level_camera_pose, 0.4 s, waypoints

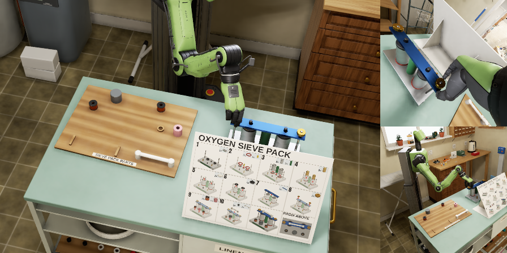R 208 1351 1142, 0 100 0, 18 0 -98, 24, tips 15 20 124, 15 74 125, 7 44 74, -10 40 66. Base. Camera 1500, 3 78 63, 100 -4 0
R552838536500600500518500402024t500500500i500500500m500500500r500500500 B500500500

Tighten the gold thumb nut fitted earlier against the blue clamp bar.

R554837536500600500520500402024r500500499
